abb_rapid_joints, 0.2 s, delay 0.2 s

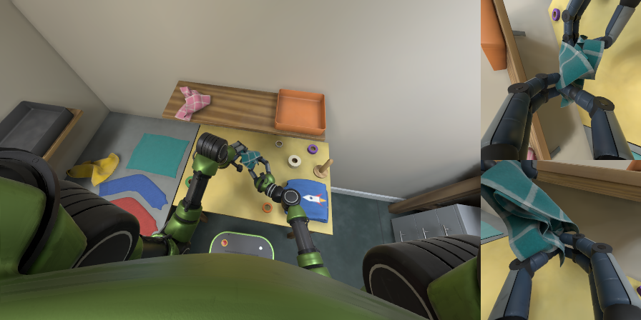R joints -14 -21 100 82 -46 -14, 483 -15 213, 92 39 -6, 38 -87 30, 0, tips 0 -4 142, 12 6 144, -12 5 144. L joints -18 -7 129 3 -111 -18, 475 53 293, 64 -46 -62, -48 39 -79, 0, tips 0 6 141, 12 -9 145, -12 -7 144. Torso joints 751. Base. Camera 94 8 957, 45 6 -89, 13 -99 0
T_ROB_R: MoveAbsJ [-14.4,-20.8,99.9,81.7,-46.4,-13.6], vmax, fine, tool0;
T_ROB_R: g_MoveTo 0.0;
T_ROB_R: Set_thumb [0.0,-4.4,141.9];
T_ROB_R: Set_index [11.5,6.3,144.4];
T_ROB_R: Set_middle [-11.5,5.0,144.0];
T_ROB_L: MoveAbsJ [-17.8,-7.1,129.4,2.7,-110.6,-18.4], vmax, fine, tool0;
T_ROB_L: g_MoveTo 0.0;
T_ROB_L: Set_thumb [0.0,5.7,141.2];
T_ROB_L: Set_index [11.5,-8.7,145.2];
T_ROB_L: Set_middle [-11.5,-6.5,144.3];
Set_torso [750.6];
Set_base [0.0,0.0,0.0];

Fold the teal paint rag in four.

T_ROB_R: MoveAbsJ [-11.7,-23.8,118.5,62.7,-57.8,18.1], vmax, fine, tool0;
T_ROB_R: Set_thumb [0.0,10.5,133.8];
T_ROB_R: Set_index [11.5,-6.7,138.2];
T_ROB_R: Set_middle [-11.5,-7.0,138.0];
T_ROB_L: MoveAbsJ [-16.1,-8.3,131.2,3.0,-111.3,-19.9], vmax, fine, tool0;
T_ROB_L: Set_thumb [0.0,-7.6,134.9];
T_ROB_L: Set_index [11.5,6.0,138.1];
T_ROB_L: Set_middle [-11.5,5.2,138.8];
